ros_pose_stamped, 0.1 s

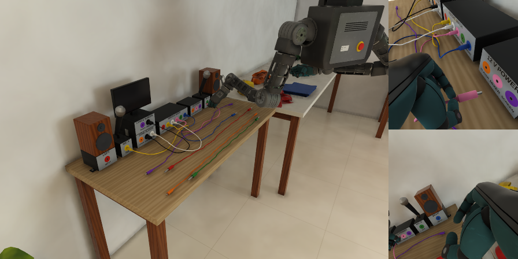R 345 -99 248, 8 89 -44, 99 -2 15, 9, tips 18 30 106, 18 64 108, 7 43 75, -10 40 66. L 482 427 69, 46 10 -88, 42 -90 12, 0, tips 17 -36 107, 19 -52 108, 7 -45 63, -10 -44 56. Base. Camera -918 1194 726, 81 -37 -46, -42 -91 -1
right_pose: {position: {x: 0.3448, y: -0.0986, z: 0.2483}, orientation: {x: -0.577, y: -0.623, z: -0.420, w: 0.321}}
right_gripper: {position: 0.0086}
right_thumb: {thumb_x: 0.0178, thumb_y: 0.0298, thumb_z: 0.1061}
right_index: {index_x: 0.0176, index_y: 0.0638, index_z: 0.1077}
right_middle: {middle_x: 0.0066, middle_y: 0.0430, middle_z: 0.0745}
right_ring: {ring_x: -0.0100, ring_y: 0.0402, ring_z: 0.0661}
left_pose: {position: {x: 0.4818, y: 0.4269, z: 0.0693}, orientation: {x: 0.944, y: 0.226, z: 0.242, w: 0.007}}
left_gripper: {position: 0.0000}
left_thumb: {thumb_x: 0.0174, thumb_y: -0.0365, thumb_z: 0.1066}
left_index: {index_x: 0.0189, index_y: -0.0523, index_z: 0.1084}
left_middle: {middle_x: 0.0069, middle_y: -0.0446, middle_z: 0.0626}
left_ring: {ring_x: -0.0099, ring_y: -0.0435, ring_z: 0.0556}
base: {forward: 0.0000, left: 0.0000, turn_left: 0.000}

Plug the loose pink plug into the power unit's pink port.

right_pose: {position: {x: 0.3450, y: -0.0983, z: 0.2483}, orientation: {x: -0.576, y: -0.623, z: -0.420, w: 0.321}}
right_gripper: {position: 0.0090}
right_thumb: {thumb_x: 0.0179, thumb_y: 0.0299, thumb_z: 0.1061}
right_index: {index_x: 0.0170, index_y: 0.0640, index_z: 0.1077}
right_middle: {middle_x: 0.0066, middle_y: 0.0431, middle_z: 0.0747}
right_ring: {ring_x: -0.0101, ring_y: 0.0402, ring_z: 0.0662}
left_pose: {position: {x: 0.4893, y: 0.4473, z: 0.0612}, orientation: {x: 0.926, y: 0.296, z: 0.236, w: -0.010}}
left_thumb: {thumb_x: 0.0184, thumb_y: -0.0434, thumb_z: 0.1035}
left_index: {index_x: 0.0199, index_y: -0.0463, index_z: 0.1044}
left_middle: {middle_x: 0.0068, middle_y: -0.0444, middle_z: 0.0628}
left_ring: {ring_x: -0.0099, ring_y: -0.0436, ring_z: 0.0555}
